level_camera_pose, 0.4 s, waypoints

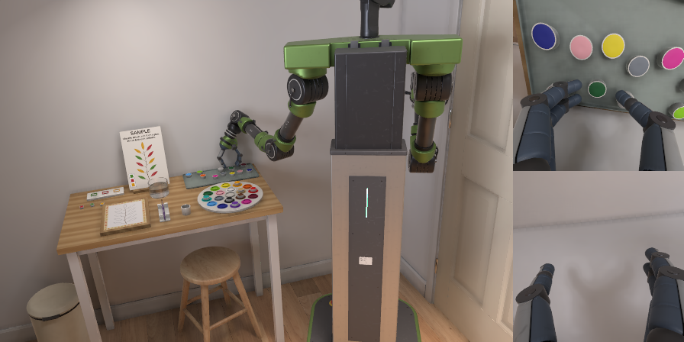R 702 590 2180, 20 13 97, 3 -99 12, 126, tips 0 -75 146, 12 74 147, -12 74 147. L -197 907 2195, 0 100 0, -94 0 -33, 49, tips 0 34 146, 12 -32 146, -12 -32 147. Base. Camera 1746, -3 40 92, 100 7 0
R676648795520513597503401512126t500500500i500500500m500500500 L451727799500600500406500467049t500500500i500500500m500500500 B500500500

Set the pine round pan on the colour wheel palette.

L451727799500600500406500467048i500499500
